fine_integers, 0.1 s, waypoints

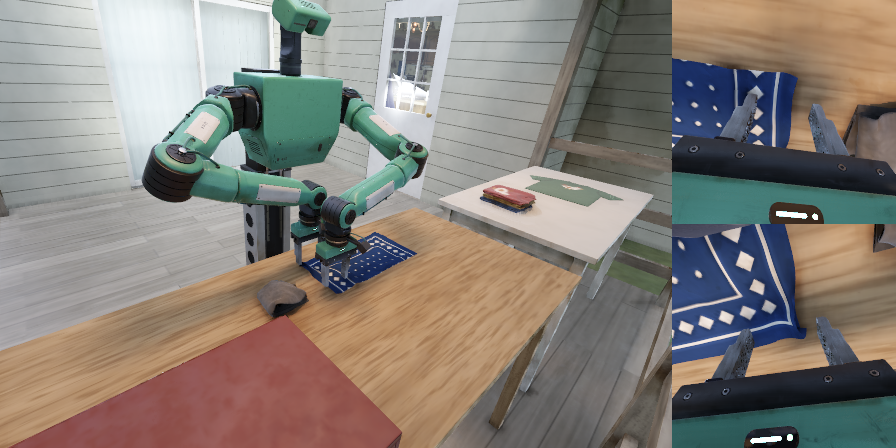R 385 -143 842, -1 3 -100, -5 -100 -3, 70. L 516 -151 839, 0 4 -100, -4 -100 -3, 58. Base. Camera 1084 -690 1391, -66 61 -44, 65 75 7
38526,-14338,84168,-31115,778,99,7037,51607,-15123,83938,-31059,672,87,5825,0,0,0

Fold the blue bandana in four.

38388,-14019,84096,-31190,806,66,7037,51682,-14846,84024,-31149,693,106,5825,-1,-39,-11
